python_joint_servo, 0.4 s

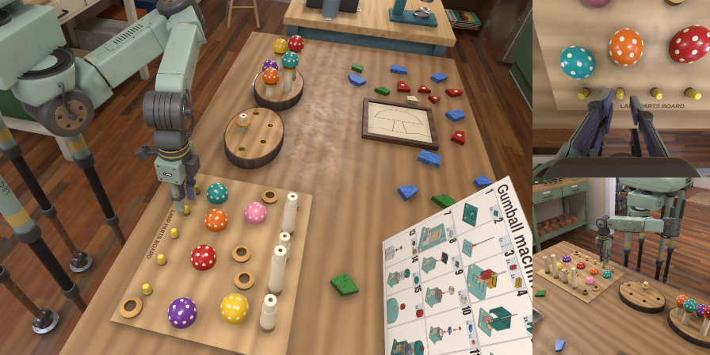R joints -59 108 80 141 71 83 102, 513 -75 65, 0 0 -100, -6 -100 0, 28. Torso joints 591. Base. Camera 759 -581 689, -7 70 -71, 99 15 5
arm.servo_j([-1.035, 1.879, 1.391, 2.458, 1.237, 1.441, 1.775])
arm.gripper.move(0.028)
torso.move(0.591)
base.move(0.000, 0.000, 0.000)

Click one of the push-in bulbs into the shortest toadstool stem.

arm.servo_j([-1.034, 1.867, 1.427, 2.467, 1.272, 1.427, 1.771])
arm.gripper.move(0.021)
